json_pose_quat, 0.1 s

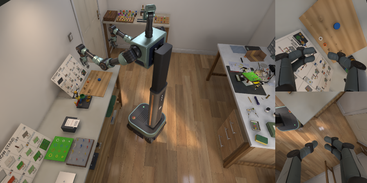R 648 -153 211, 1 0 -100, 100 -10 1, 17, tips 0 -18 146, 12 16 147, -12 16 147. L 641 309 202, 0 0 -100, -99 17 0, 30, tips 0 24 129, 12 -23 131, -12 -23 131. Base. Camera -658 1082 1384, 40 -53 -75, -79 -61 0
{"right": {"position": [0.648, -0.153, 0.211], "rotation": [0.001, 0.742, 0.671, 0.004], "gripper": 0.017, "thumb": [0.000, -0.018, 0.146], "index": [0.012, 0.016, 0.147], "middle": [-0.012, 0.016, 0.147]}, "left": {"position": [0.641, 0.309, 0.202], "rotation": [0.001, 0.644, -0.765, -0.001], "gripper": 0.030, "thumb": [0.000, 0.024, 0.129], "index": [0.012, -0.023, 0.131], "middle": [-0.012, -0.023, 0.131]}, "base": [0.000, 0.000, 0.000]}

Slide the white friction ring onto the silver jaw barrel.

{"right": {"position": [0.650, -0.150, 0.210], "rotation": [0.002, 0.742, 0.671, 0.001], "gripper": 0.018, "index": [0.012, 0.017, 0.147], "middle": [-0.012, 0.017, 0.147]}, "left": {"position": [0.643, 0.312, 0.200], "rotation": [0.003, 0.644, -0.765, 0.001], "index": [0.012, -0.022, 0.130], "middle": [-0.012, -0.023, 0.130]}, "base": [0.000, 0.000, -0.003]}
